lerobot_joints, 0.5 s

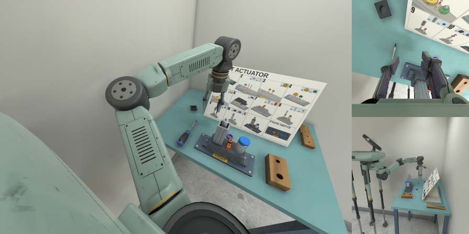R joints -68 110 77 94 68 101 -51, 703 144 136, 0 -1 -100, 34 -94 0, 54. Torso joints 599. Base. Camera 226 45 484, 62 40 -68, 54 -84 0
{"j1.pos": -67.6, "j2.pos": 110.3, "j3.pos": 76.7, "j4.pos": 93.8, "j5.pos": 68.1, "j6.pos": 101.2, "j7.pos": -50.7, "grip.pos": 45, "t1.pos": 599.0, "forward.pos": 0.0, "left.pos": 0.0, "turn_left.pos": 0.0}

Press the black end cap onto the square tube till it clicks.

{"j1.pos": -63.1, "j2.pos": 105.6, "j3.pos": 85.3, "j4.pos": 76.3, "j5.pos": 75.7, "j6.pos": 98.0, "j7.pos": -44.8, "grip.pos": 45, "t1.pos": 599.0, "forward.pos": -0.1, "left.pos": -0.2, "turn_left.pos": 0.0}
